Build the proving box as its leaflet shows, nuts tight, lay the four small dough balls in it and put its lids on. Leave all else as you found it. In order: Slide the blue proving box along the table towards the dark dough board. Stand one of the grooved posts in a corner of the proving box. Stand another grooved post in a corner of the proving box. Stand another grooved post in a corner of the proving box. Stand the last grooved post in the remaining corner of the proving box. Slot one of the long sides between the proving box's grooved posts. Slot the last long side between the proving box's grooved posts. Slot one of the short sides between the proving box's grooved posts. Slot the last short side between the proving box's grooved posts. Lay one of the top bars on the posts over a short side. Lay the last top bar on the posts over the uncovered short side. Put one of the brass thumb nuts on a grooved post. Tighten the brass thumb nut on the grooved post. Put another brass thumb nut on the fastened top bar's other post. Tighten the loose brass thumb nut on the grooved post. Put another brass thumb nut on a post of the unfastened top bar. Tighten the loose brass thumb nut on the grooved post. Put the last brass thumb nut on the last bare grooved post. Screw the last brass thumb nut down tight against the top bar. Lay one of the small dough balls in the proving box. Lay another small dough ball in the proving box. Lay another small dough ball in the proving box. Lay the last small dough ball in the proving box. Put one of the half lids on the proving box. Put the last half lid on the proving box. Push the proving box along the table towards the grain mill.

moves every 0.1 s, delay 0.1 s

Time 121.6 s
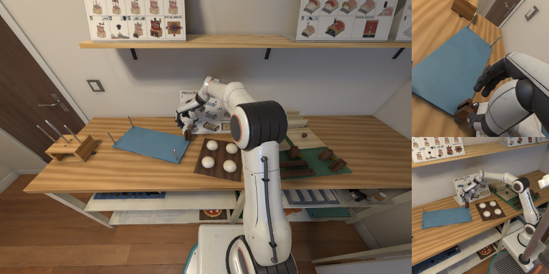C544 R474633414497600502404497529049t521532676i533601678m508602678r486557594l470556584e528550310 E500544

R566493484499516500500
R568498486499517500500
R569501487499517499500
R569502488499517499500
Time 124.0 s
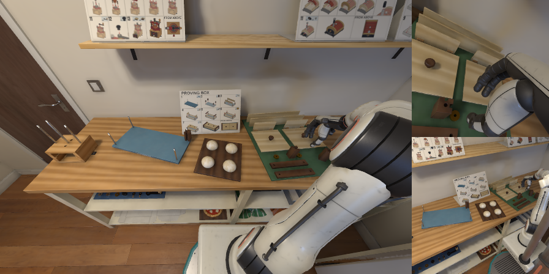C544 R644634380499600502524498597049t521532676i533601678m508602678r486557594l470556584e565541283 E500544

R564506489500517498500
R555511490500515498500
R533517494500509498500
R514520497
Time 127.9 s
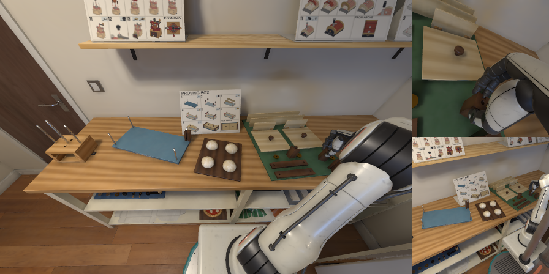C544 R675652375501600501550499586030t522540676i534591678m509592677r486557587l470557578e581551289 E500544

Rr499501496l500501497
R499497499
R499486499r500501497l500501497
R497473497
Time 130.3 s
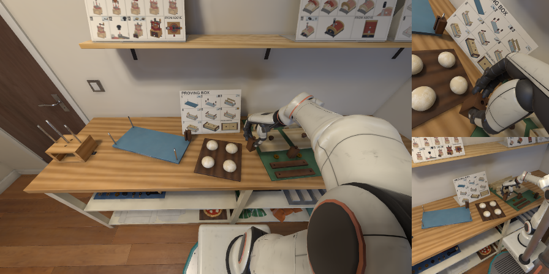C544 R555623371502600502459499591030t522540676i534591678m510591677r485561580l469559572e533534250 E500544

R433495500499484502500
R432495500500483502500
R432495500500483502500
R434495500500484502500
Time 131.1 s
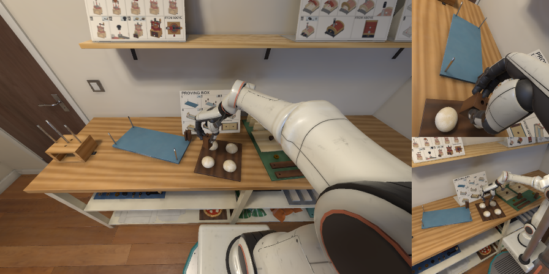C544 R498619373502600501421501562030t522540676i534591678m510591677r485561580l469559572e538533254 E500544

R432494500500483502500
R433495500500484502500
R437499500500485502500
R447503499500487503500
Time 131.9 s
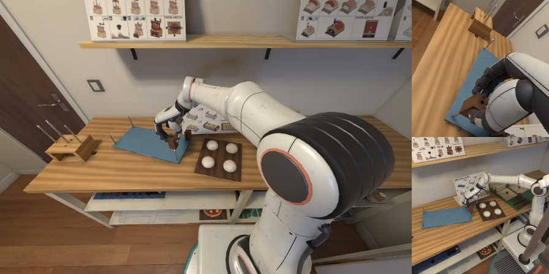C544 R457622373501600501405501531030t522540676i534591678m510591677r485561580l469559572e531535275 E500544

hold
hold
hold
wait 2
R502499499
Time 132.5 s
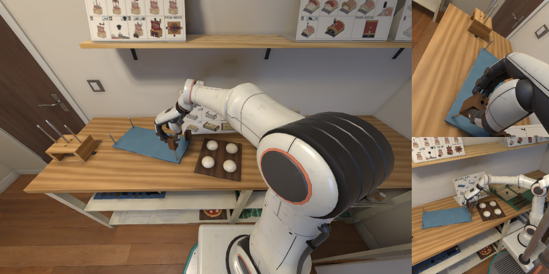C544 R457622374500600501405500531030t522540676i534591678m510591677r485561580l469559572e531535275 E500544

hold
hold
hold
R502502500
R502506500
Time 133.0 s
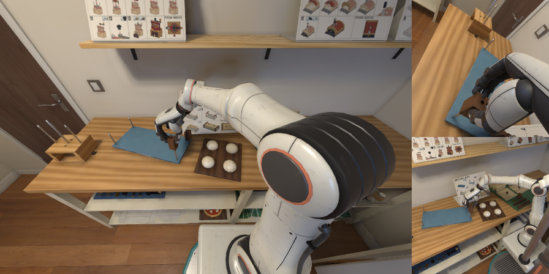C544 R457623374500600501405499531030t522540676i534591678m510591677r485561580l469559572e531535275 E500544

R501509500
R501508500
R501505499
Rt504531490
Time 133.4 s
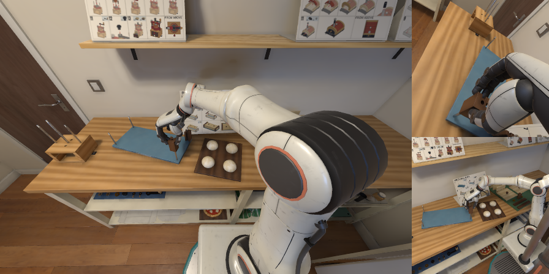C544 R457626374500600501405500531030t522540676i534591678m510591677r485561580l469559572e530535276 E500544

hold
hold
R501509499
R501520499
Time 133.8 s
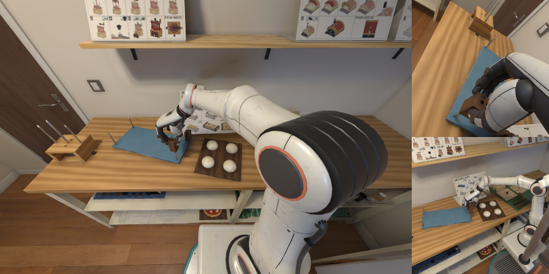C544 R457627374500600501405499531030t522540676i534591678m510591677r485561580l469559572e530535276 E500544

R502530499500500499500
R502535498
R501535498
R502532498
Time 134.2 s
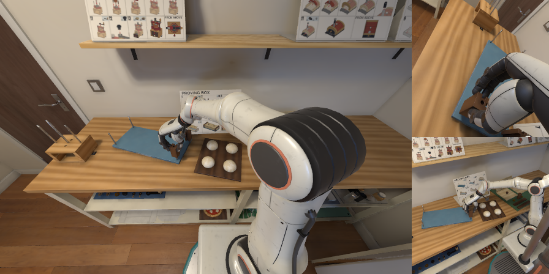C544 R457640374501600501405501531030t522540676i534591678m510591677r485561580l469559572e529536279 E500544

R502524498
R502516498t502524493i498488497m499488496
R502508498t501508498i499496499m500496499
Rt500499500i500501500m500501500
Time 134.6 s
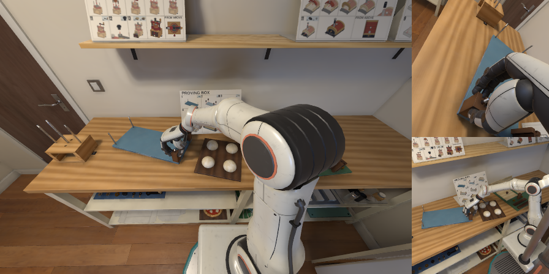C544 R458650373501600501405500531030t522540676i534591678m509592678r485561580l469559572e527537283 E500544

Rt500499500i500501500
Rt500498500i500501500m500501500
Rt501498500i500502500m500501500
Rt500494500i500506500m500505500r500499502l500499502
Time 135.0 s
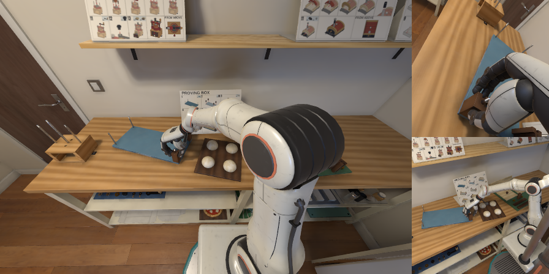C544 R458650373501600501405500531035t522538676i534594678m510594678r485561580l469559572e527537283 E500544

Ri500508499m500508499r500498506
Ri500505500m499506500r500498505l501498507
Rr500498509l501499505
Rl502497505
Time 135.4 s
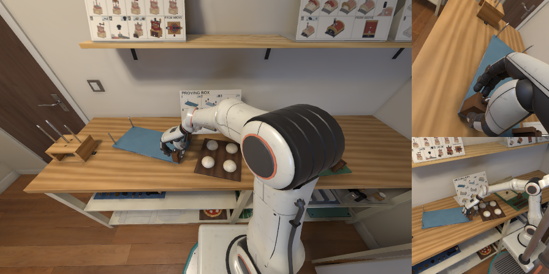C544 R458650373501600501405501531048t522532676i534601678m509602678r486559585l469557577e527537283 E500544

Rr500499506l501498504
Rm500499500l501499504
Rr500500502
Rl500500502
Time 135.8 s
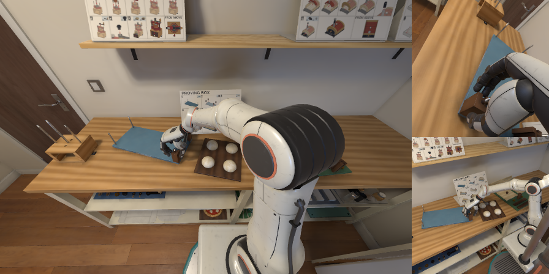C544 R458650373501600501405500531048t522532676i534601678m509601678r486557593l470555583e527537283 E500544

R501497499r500500501
R501487499l500500501
R502473499
R508460499500501500500
R517455498500502500500
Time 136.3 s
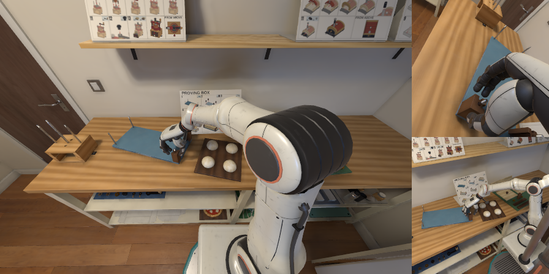C544 R458645373501600501405500531048t522532676i534601678m509601678r486557594l469555584e528536281 E500544

R536464498500505500500
R554479497499507500500
R565492496499508500500
R567498495499508500500
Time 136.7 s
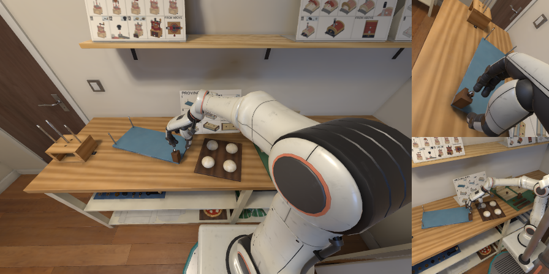C544 R472630372500600502407499537048t522532676i534601678m509601678r486557594l469555584e534534270 E500544

R567500495499508499500
R568500495499509498500
R569500495499509498500
R568500495499508499500
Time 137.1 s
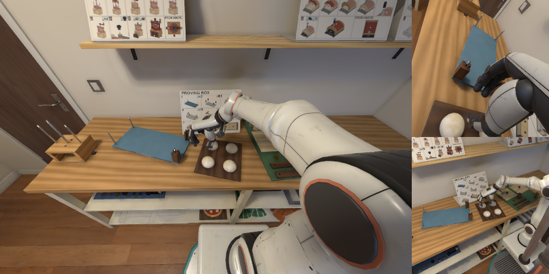C544 R500629370499600502413498549048t522532676i534601678m509601678r486557594l469555584e537533259 E500544

R567500495499508498500
R567500496499509498500
R566500496498509498500
R568501495498508498500
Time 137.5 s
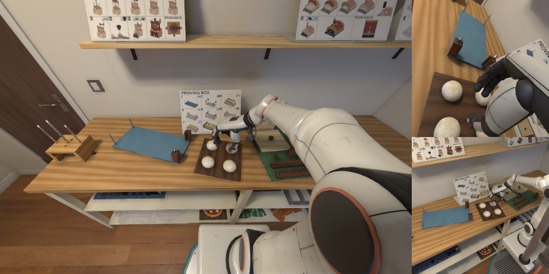C544 R528629368498600503420497560048t522532676i534601678m509601678r486557594l469555584e536533255 E500544

R568501495499508498500
R568500496499509499500
R567500496498509499500
R567501495498508498500
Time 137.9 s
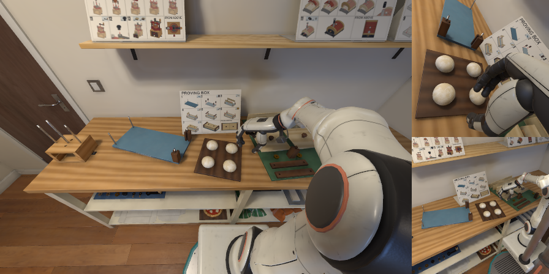C544 R557629366498600503428497569048t522532676i534601678m509601678r486557594l469555584e537533259 E500544

R567500495499508498500
R567500495499509498500
R567500496499509498500
R567501496499508499500
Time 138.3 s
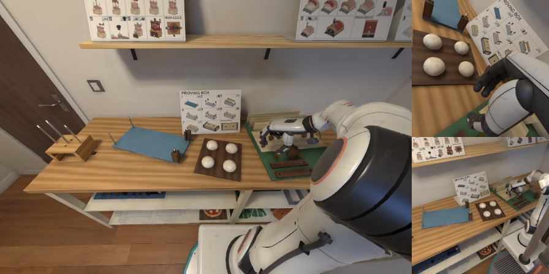C544 R585628363499600502437497578048t522532676i534601678m509601678r486557594l469555584e544534267 E500544

R567501495499508499500
R567500495500509499500
R568499495500509498500
R567500495499509498500
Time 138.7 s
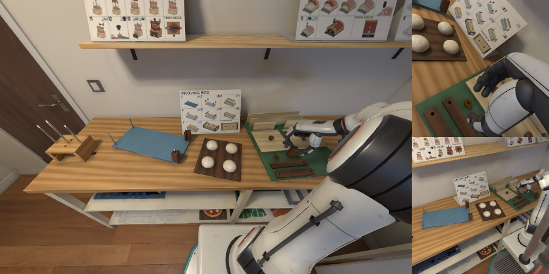C544 R613628361498600502448497585048t522532676i534601678m509601678r486557594l469555584e557537274 E500544

R566500496499509499500
R567500496500509499500
R566500495500509498500
R566501495500509498500
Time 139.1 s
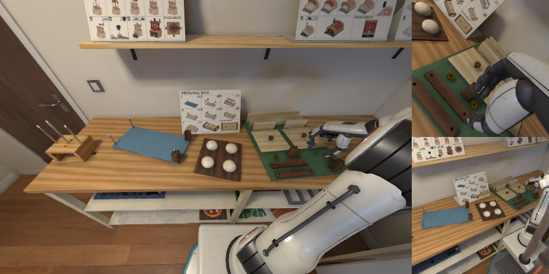C544 R638628359498600501458498591048t522532676i534601678m509601678r486557594l469555584e573544280 E500544

R566502495500509498500
R562506496501508499500
R549518497501506499500
R533530497500504498500
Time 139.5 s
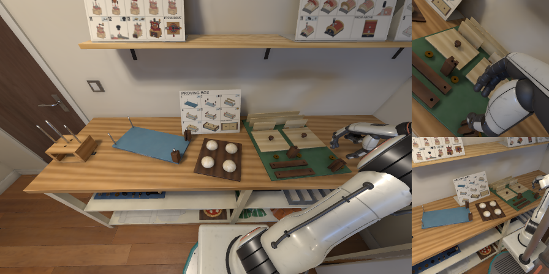C544 R669629356498600501471498596048t522532676i534601678m509601678r486557594l469555584e591556284 E500544

R515530499
R504524499501501498500
R500513499
hold
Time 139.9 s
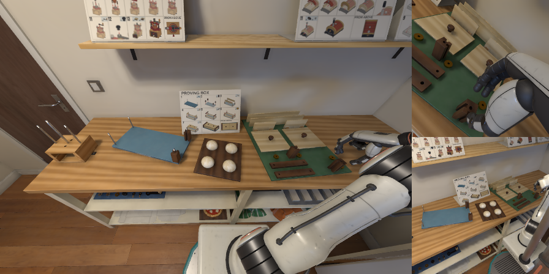C544 R678641356498600501474498597048t522532676i534601678m509601678r486557594l469555584e598563285 E500544

R499499500
R499500500
hold
hold
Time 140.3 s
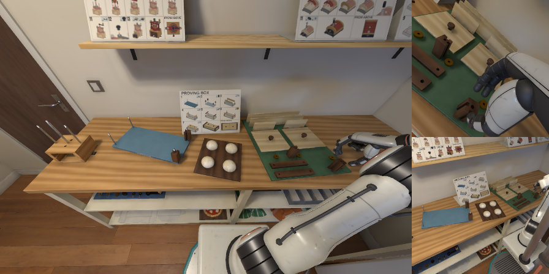C544 R679642356499600502474498597048t522532676i534601678m509601678r486557594l469555584e598563285 E500544

R498499499
hold
R498499500
hold
hold
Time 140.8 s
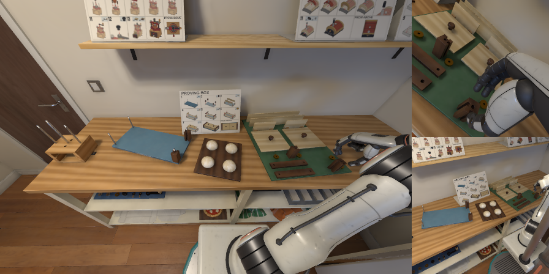C544 R678642356499600502474498597048t522532676i534601678m509601678r486557594l469555584e597562285 E500544

R499499499
R499506499
R500517498
R500524498
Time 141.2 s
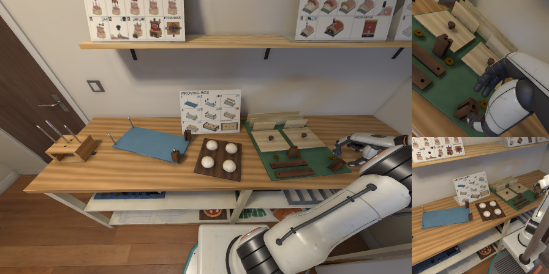C544 R678644356500600502474498597048t522532676i534601678m509601678r486557594l469555584e598563285 E500544

R499522499
R498515500
hold
hold
